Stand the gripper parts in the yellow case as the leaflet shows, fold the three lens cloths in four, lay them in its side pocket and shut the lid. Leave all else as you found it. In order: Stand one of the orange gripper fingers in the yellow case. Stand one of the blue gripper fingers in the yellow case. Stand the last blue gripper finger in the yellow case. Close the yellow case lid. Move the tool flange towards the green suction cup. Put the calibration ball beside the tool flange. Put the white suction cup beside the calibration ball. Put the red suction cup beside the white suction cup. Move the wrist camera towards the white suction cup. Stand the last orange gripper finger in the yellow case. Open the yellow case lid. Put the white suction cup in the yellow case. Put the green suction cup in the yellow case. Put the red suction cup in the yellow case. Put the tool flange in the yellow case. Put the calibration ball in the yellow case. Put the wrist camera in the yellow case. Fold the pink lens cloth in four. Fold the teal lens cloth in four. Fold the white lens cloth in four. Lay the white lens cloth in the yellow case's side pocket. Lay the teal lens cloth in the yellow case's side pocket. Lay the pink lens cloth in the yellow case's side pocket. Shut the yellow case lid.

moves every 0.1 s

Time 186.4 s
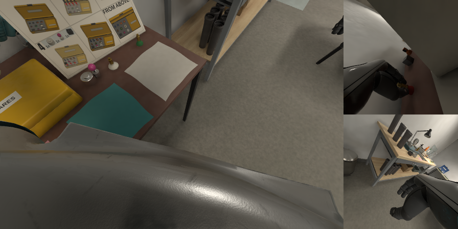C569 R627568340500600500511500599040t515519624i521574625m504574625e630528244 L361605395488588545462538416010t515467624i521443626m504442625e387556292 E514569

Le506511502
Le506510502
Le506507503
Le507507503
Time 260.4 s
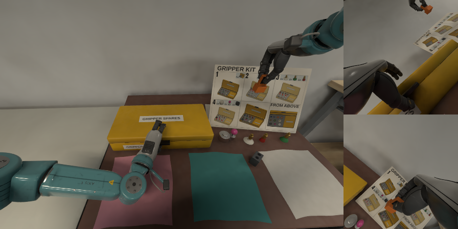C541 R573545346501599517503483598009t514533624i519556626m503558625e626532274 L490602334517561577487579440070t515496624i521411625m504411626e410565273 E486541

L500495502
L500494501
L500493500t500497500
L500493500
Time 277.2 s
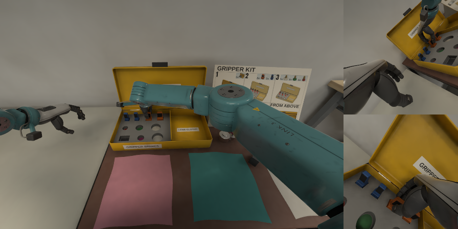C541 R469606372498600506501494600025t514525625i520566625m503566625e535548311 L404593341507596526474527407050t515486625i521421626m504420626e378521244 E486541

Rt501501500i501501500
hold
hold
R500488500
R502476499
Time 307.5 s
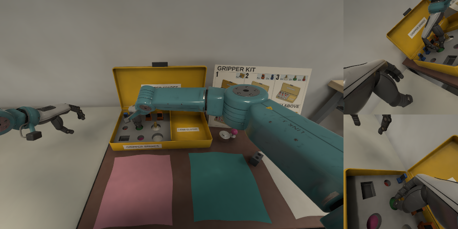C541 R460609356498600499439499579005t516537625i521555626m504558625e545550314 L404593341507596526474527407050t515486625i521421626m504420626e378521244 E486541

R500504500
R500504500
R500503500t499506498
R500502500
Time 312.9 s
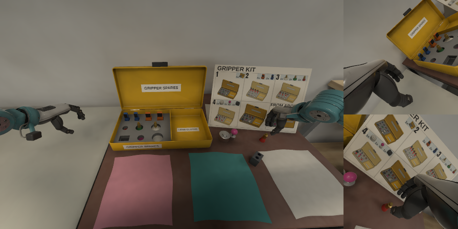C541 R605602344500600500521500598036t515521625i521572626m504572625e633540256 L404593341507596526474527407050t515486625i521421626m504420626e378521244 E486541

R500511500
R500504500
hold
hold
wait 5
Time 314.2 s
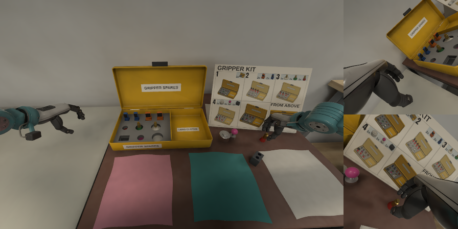C541 R605610343490599503521500598036t515521625i521572626m504572625e634541254 L404593340507596526474527407050t515486625i521421626m504420626e378521243 E486541

R499513500
hold
hold
hold
Rt500508500i500493500m500495500
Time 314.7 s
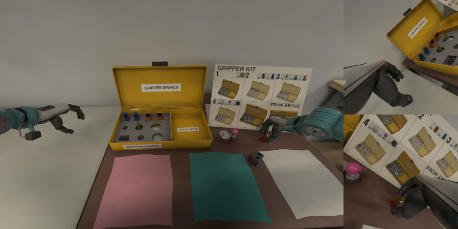C541 R604613343490599503521500598035t515522625i521572626m504572625e634541255 L404593340507596526474527407050t515486625i521421626m504420626e378521243 E486541

hold
Rt500507500i500493500m500495500
Rt500506500i500493500m500495500
Rt500505500i500493500m500495500
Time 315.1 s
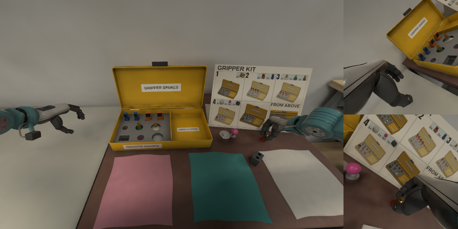C541 R604613343490599503521500598017t515531625i521562626m504565625e634541255 L404593340507596526474527407050t515486625i521421626m504420626e378521243 E486541

Rt500505500i500493500m500495500
Rt500506500i500493500m500495500
Rt500506499i500492499m500495500
Rt500501499i500498499m500495500
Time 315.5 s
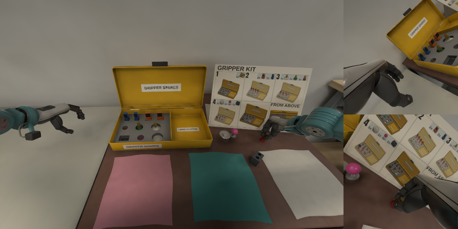C541 R604613343490599503521500598008t515535625i521557627m504559626e634541255 L404593340507596526474527407050t515486625i521421626m504420626e378521243 E486541

Rm500494500
Rt501507498i500494498m500499499
Rt501512497i500491498
hold
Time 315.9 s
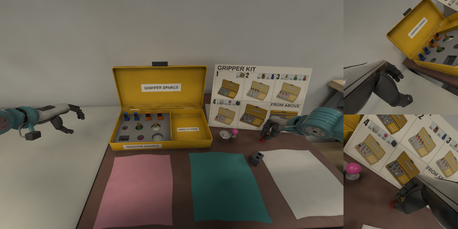C541 R604613343490599503521500598007t515535625i522555626m504559625e634541255 L404593340507596526474527407050t515486625i521421626m504420626e378521243 E486541

Rt501510498m500498499
Rt502508498
hold
hold
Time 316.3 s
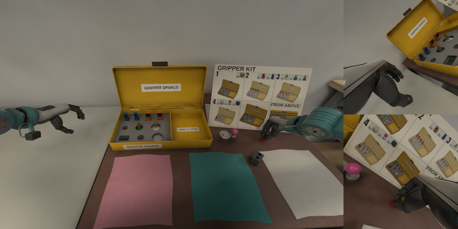C541 R604613343490599503521500598006t514536625i522554626m504559625e634541255 L404593340507596526474527407050t515486625i521421626m504420626e378521243 E486541

Rt502509497
Rm501497498
hold
hold
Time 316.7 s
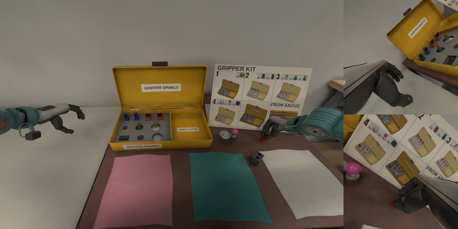C541 R604613343490599503521500598006t515536624i522555626m504559625e634541255 L404593340507596526474527407050t515486625i521421626m504420626e378521243 E486541

Rt502510497i499493497
R500495500
R500483500m500496499
R496472500
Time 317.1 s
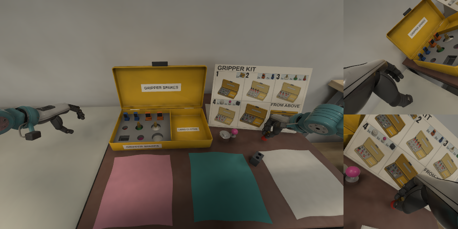C541 R604608343490599503521499598006t515536624i522554626m504559625e634541254 L404593340507596526474527407050t515486625i521421626m504420626e378521243 E486541

R487465501500499500500i499492498
R476467502500498500500t502511497
R466474503500497500500i498492497
R459481504499496500500
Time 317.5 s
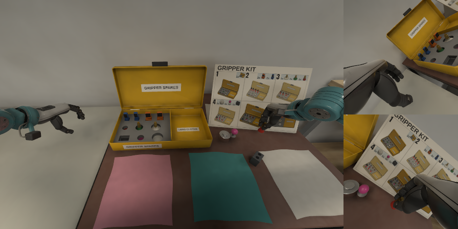C541 R593596344490599502518499598006t515536625i521554626m504559625e633540256 L404593340507596526474527407050t515486625i521421626m504420626e378521243 E486541

R456484504499496500500
R454486504500496500500
R454491504500496500500e490498530
R453496504500496501500e488496533
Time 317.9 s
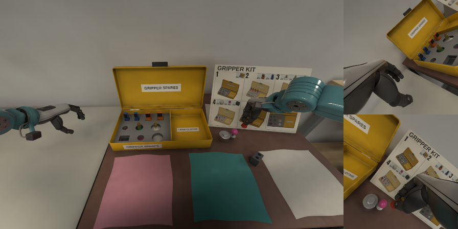C541 R573592346490599501512500599006t515536625i521555626m504559625e630541268 L404593341507596526474527407050t515486625i521421626m504420626e378521244 E486541

R453499504500495501500
R453499504500495500500
R453500503500496500500
R453500503500496500500
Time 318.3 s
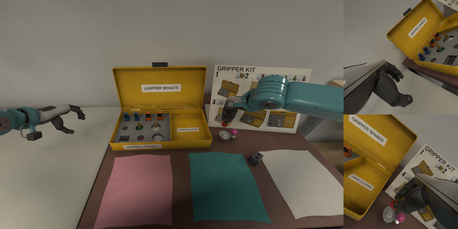C541 R553592347489599501506500600006t515536625i521555626m504559625e622540283 L404594341507596526474527407050t515486625i521421626m504420626e378521244 E486541

R453500503500496500500e472497535
R453500504500496500500e471496533
R453500504500495500500e469498531
R453500503500495501500e468499528
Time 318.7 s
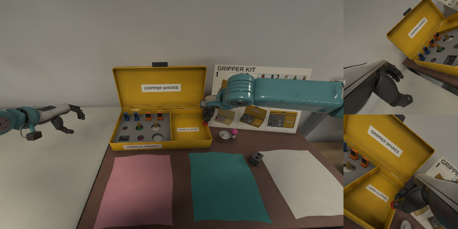C541 R533592348490599500499500600006t515536625i521555626m504559625e609539297 L404593341507596526474527407050t515486625i521421626m504420626e378521244 E486541

R453500503501496501500e466499526
R453500504501496500500
R453500504500496500500
R453500504500496500500
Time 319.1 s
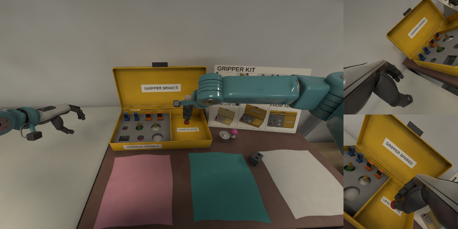C541 R513592350490599499493500600006t515536625i521555626m504559625e594539308 L404594341507596526474527407050t515486625i521421626m504420626e378521244 E486541

R453500503500495500500
R453499503500495501500e460498514
R453499503501496501500e459497512
R453500504501496500500e459499509
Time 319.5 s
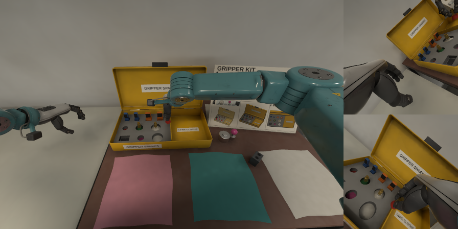C541 R492592351490599499487500599006t515536625i521555626m504559625e576538314 L404593341507596526474527407050t515486625i521421626m504420626e378521244 E486541

R453500504500496500500e457502507
R453499503500496501500e457501504
R453500503501496501500
R453500504501495500500
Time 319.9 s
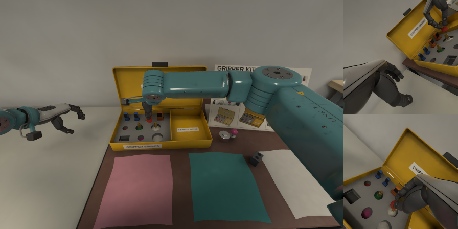C541 R472592353490599498481500598006t515536625i521555626m504559625e557539316 L404593341507596526474527407050t515486625i521421626m504420626e378521244 E486541

R454502504500495500500
R454505504500496501500
R454509505501496501500
R457513505501496500500e454507486
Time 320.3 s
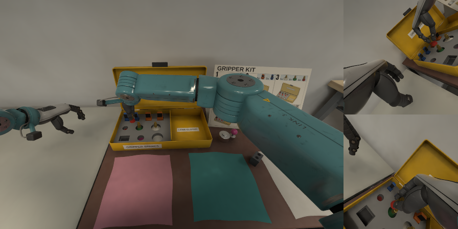C541 R452594354490599497474501597006t515536625i521555626m504559625e537542313 L404593341507596526474527407050t515486625i521421626m504420626e378521244 E486541

R463515505501497500500
R473516505501498501500
R487518503
R497516502
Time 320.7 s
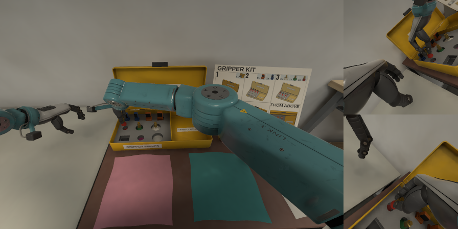C541 R443601355490599497472500596006t515536625i521555626m504559625e524546307 L404593341507596526474527407050t515486625i521421626m504420626e378521244 E486541

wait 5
R500500500
hold
hold
hold
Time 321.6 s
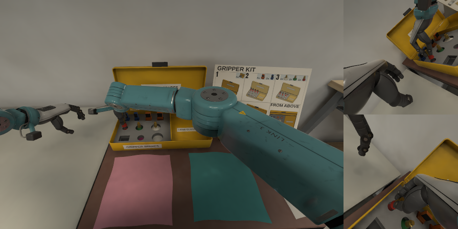C541 R443603356489599497472500596006t515536625i521555626m504559625e524547306 L404593341507596526474527407050t515486625i521421626m504420626e378521244 E486541

R499503499502500499500
R499507499503500499500
R499509499504500499500
R499508499504499499500e499509498
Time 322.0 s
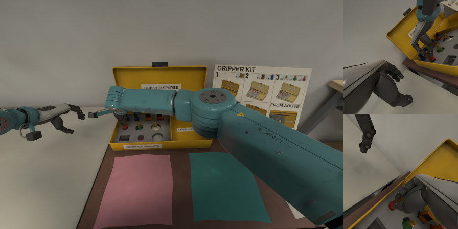C541 R443605356491600501472496596006t515536625i521555626m504559625e523548306 L404593341507596526474527407050t515486625i521421626m504420626e378521244 E486541

Re500508498
hold
hold
hold
R500500500
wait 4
R500501500i500492497m500495498
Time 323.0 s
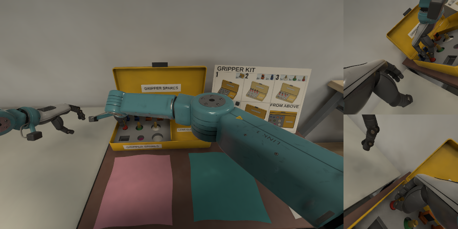C541 R443607355491600503471495596006t515536625i521555626m504559625e523551306 L404594341507596526474527407050t515486625i521421626m504420626e378521244 E486541

R500503500
R500504500
R500504500
R500504500
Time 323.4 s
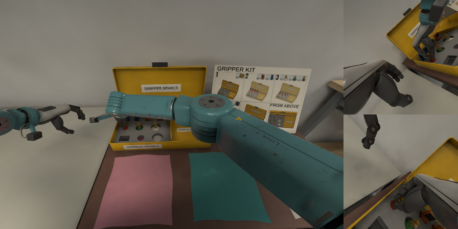C541 R443608356491600503471495596005t515536625i522554626m504558625e523552305 L404594341507596526474527407050t515486625i521421626m504420626e378521244 E486541

R500504500
R500504500
R500504499
R500504499
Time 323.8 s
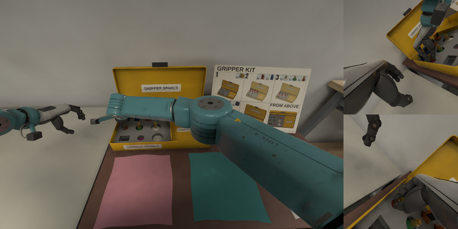C541 R443610355491600503471495596005t515536625i522554626m504558625e523553305 L404594341507596526474527407050t515486625i521421626m504420626e378521244 E486541

R500504500
R500504501
R500504500
hold
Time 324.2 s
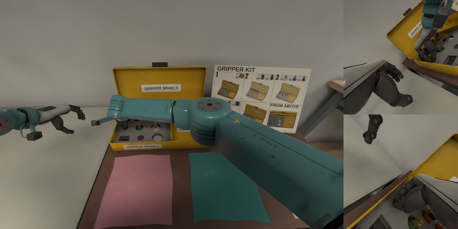C541 R443611356491600503471495596005t515536625i522554626m504558625e522554305 L404594341507596526474527407050t515486625i521421626m504420626e378521244 E486541

R500500500
hold
hold
hold
hold
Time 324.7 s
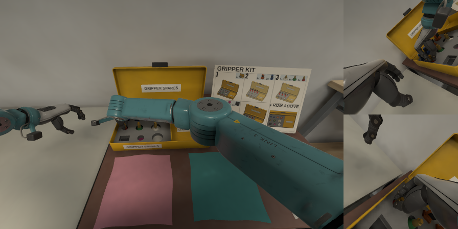C541 R443611356491600503471495596005t515536625i522554626m504558625e522554305 L404594341507596526474527407050t515486625i521421626m504420626e378521244 E486541

hold
Rt501509498i499494498m501496498
Rt500504499i500497499m500498499
Rt500499500i500501500m500501500
Ri500501500
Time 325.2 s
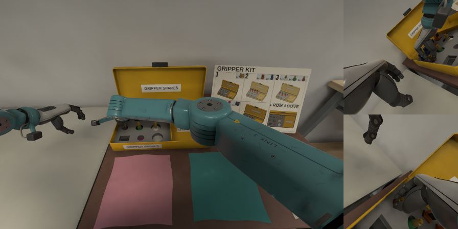C541 R443611356491600503471495596008t515534625i522556626m503559625e522554305 L404594341507596526474527407050t515486625i521421626m504420626e378521244 E486541

Rt500498500i500502500m500502500
Rt500498500i500502500m500502500
Rt500496500i500505500m500505500
Rt500495500i499510500m500506500
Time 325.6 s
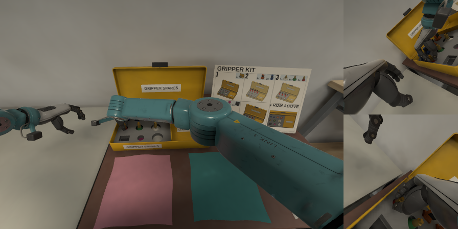C541 R443611356491600503471495596015t515531625i522559626m504563625e522554305 L404594341507596526474527407050t515486625i521421626m504420626e378521244 E486541

Ri499507499m500504500
Rm500501500
hold
Rm501499500
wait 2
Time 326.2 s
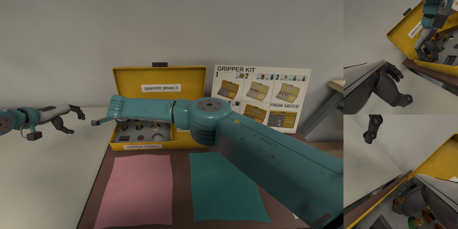C541 R443611356491600503471495596021t515528625i521565625m504565625e522554305 L404594341507596526474527407050t515486625i521421626m504420626e378521244 E486541

R500488500
R502476500
R509467499500501500500
R517465498
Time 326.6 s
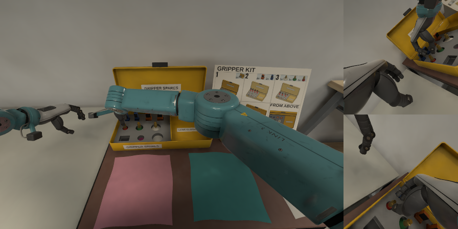C541 R445601355491600503472494596021t515528625i521565625m504565625e526549307 L404594341507596526474527407050t515486625i521421626m504420626e378521244 E486541

R528471497500501499500
R538479496499502498500e541485515
R544488495e544489514
R546494495499502499500e545494511
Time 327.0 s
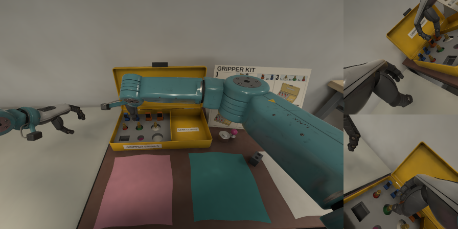C541 R461592354492600504474495596021t515528625i521565625m504565625e542544314 L404594341507596526474527407050t515486625i521421626m504420626e378521244 E486541

R547498496499503499500e545497507
R547500497499503498500t501498499i500502500m500502500
R547501496499502498500t501493499i500508500m500508500
R547502496498502498500t500487500i500513500m500513500
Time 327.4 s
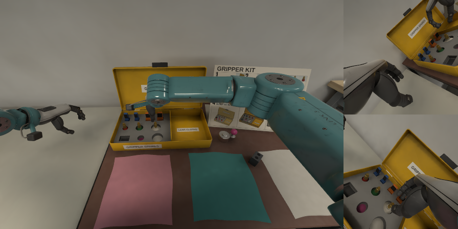C541 R481592352494600503477495597031t515524624i521570625m504570625e561543316 L404594341507596526474527407050t515486625i521421626m504420626e378522244 E486541

R546501496498502499500t500484500i500516500m500516500
R546501496499503499500t500484500i500514500m500515500e541496494
R546501496499503498500t500490500i500509500
R546500496499502498500
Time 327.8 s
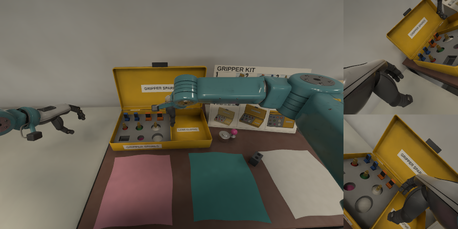C541 R501592350496600502481497598064t515507624i521586625m504587625e579542313 L404594341507596526474527407050t515486625i521421626m504420626e378521244 E486541

R546500497499502499500
R546500497499502499500
R546500496499502498500
R546500496499503498500e535495480
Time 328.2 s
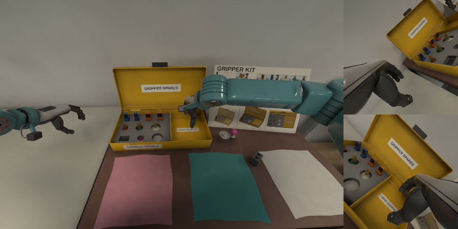C541 R521592349497600502484498599066t515506624i521587625m504587625e596542306 L404594341507596526474527407050t515486625i521421626m504420626e378521244 E486541

R546501496499503499500
R546500496499502499500
R546501496499502499500
R545502497499503499500
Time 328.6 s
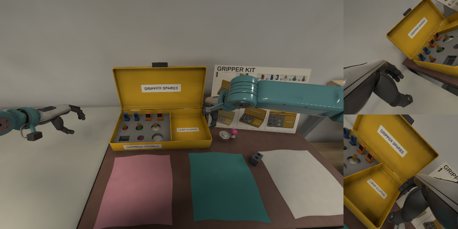C541 R541593347498600501488499599066t515506624i521587625m504587625e611542296 L404594341507596526474527407050t515486625i521421626m504420626e378522244 E486541

R545506497
R544510497499502499500
R538515497500502498500
R529519498
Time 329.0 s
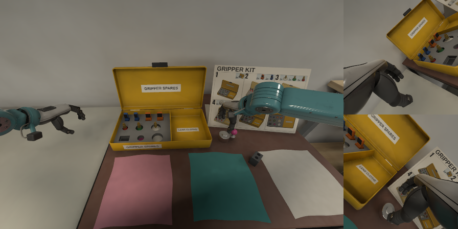C541 R558598346500600501490500600066t515506624i521587625m504587625e621542283 L404594341507596526474527407050t515486625i521421626m504420626e378522244 E486541

R516520499
R506518500
R501511500
hold
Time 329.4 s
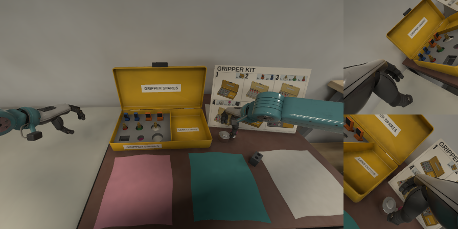C541 R561604346500600501490500600066t515506624i521587625m504587625e623544281 L404594341507596526474527407050t515486625i521421626m504420626e378521244 E486541

hold
hold
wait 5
R499508500499500500500
R498515500
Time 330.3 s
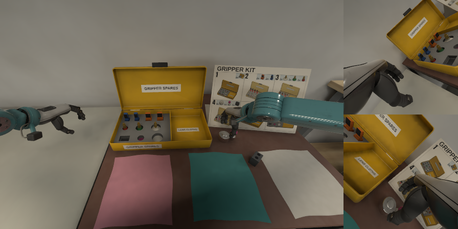C541 R560605346500600500490500600066t515506624i521587625m504587625e623544281 L404594341507596526474527407050t515486625i521421626m504420626e378521244 E486541

R498519500
R499519500500500501500
R500519500e498502503
R500517500
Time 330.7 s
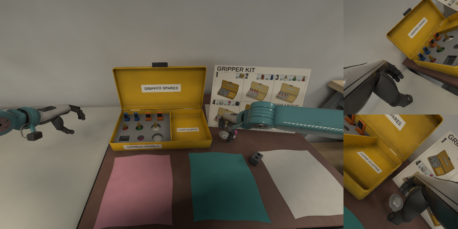C541 R560613346500600499490501600066t515506624i521587625m504587625e622546282 L404594341507596526474527407050t515486625i521421626m504420626e378521244 E486541

R500510500
R500504500
hold
hold
Rt500503500i500497500m500497500
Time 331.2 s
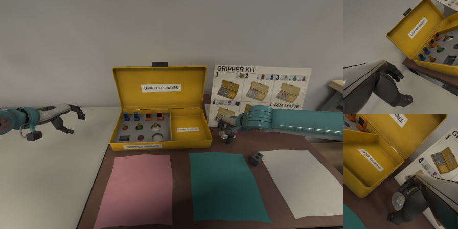C541 R560615346500600500490500600066t515506624i521587625m504587625e622546283 L404593341507596526474527407050t515486625i521421626m504420626e378521244 E486541

Rt500505500i500495500m500495500
Rt500505500i500495500m500495500
Rt500504500i500495500m500495500
Rt500504500i500495500m500495500
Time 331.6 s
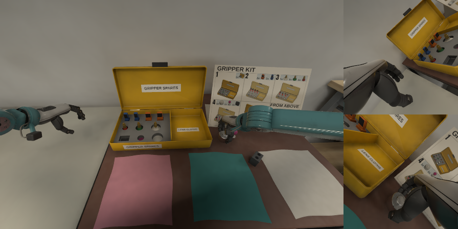C541 R560615346500600500490500600054t515512624i521580625m504581625e622546283 L404594341507596526474527407050t515486625i521421626m504420626e378521244 E486541

Rt500504500i500495500m500495500
Rt500504500i500495500m500495500
Rt500504500i500495500m500495500
Rt500504500i500495500m500495500
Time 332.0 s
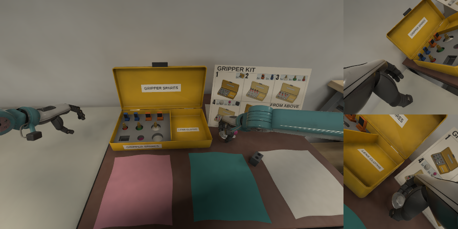C541 R560615346500600500490500600044t515516625i521575625m504575626e622546283 L404594341507596526474527407050t515486625i521421626m504420626e378521244 E486541

Rt500499500i500499500m500495500
Rt500506499i500496499m500498499
Rt501519496i500489497m500495498
Rt502532492i499482495m500492497
Rt503533491i499480495m500490497
Rt503533491i499479495m500488497
hold
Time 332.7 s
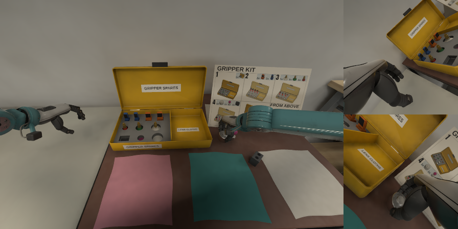C541 R560615346500600500490500600040t515518624i521572625m504573625e622546283 L404594341507596526474527407050t515486625i521421626m504420626e378521244 E486541

hold
Ri499479494
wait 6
R498491500
R496481499
R493470500500497500500
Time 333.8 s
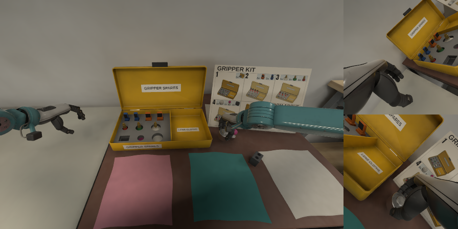C541 R559610346500600500490500600040t515518624i521572625m504573625e622545283 L404594341507596526474527407050t515486625i521421626m504420626e378521244 E486541

R490466500500494499500
R482469500500491499500
R474474499500488500500
R469479500500486500500
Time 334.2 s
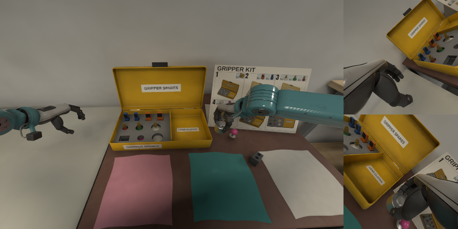C541 R550598346500600500475500597040t515518624i521572625m504573625e620543285 L404594341507596526474527407050t515486625i521421626m504420626e378521244 E486541

R466483500500485500500
R464489500500485500500e483495520
R463493499500485500500e482495520
R463496499500486501500e483498518
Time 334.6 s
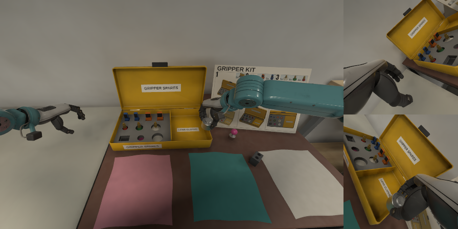C541 R535594345501600500455500589040t515518624i521572625m504573625e614541293 L404594341507596526474527407050t515486625i521421626m504420626e378521244 E486541

R463499499500486501500e480500519
R463501499500485500500e478500519
R463501499500485500500
R462500499500486501500
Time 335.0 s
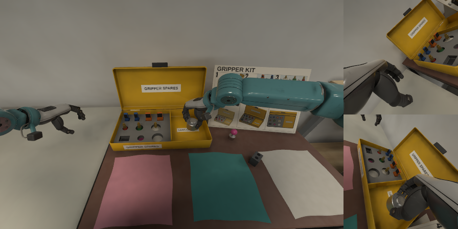C541 R519595345501600500437501577040t515518624i521572625m504573625e604541301 L404594341507596526474527407050t515486625i521421626m504420626e378522244 E486541

R463500499500486501500
R463500499501486500500
R463501499501486500500
R462500498500486500500e471499515
